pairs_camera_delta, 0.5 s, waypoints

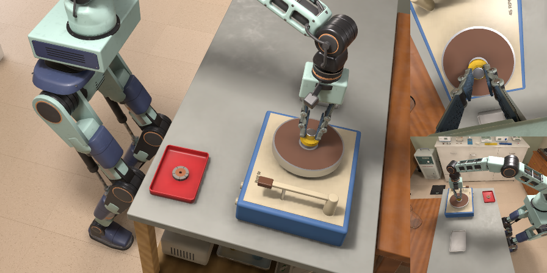R 260 -17 1195, -1 66 75, -97 -20 16, 25. Base. Camera 1822, 1 -66 -75

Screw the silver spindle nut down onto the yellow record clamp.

position x=+0 y=-1 z=-1 rotation rx=-0.8 ry=+42.3 rz=+47.1 grip=-6 | base forward=+0 left=+0 turn_left=+0.0
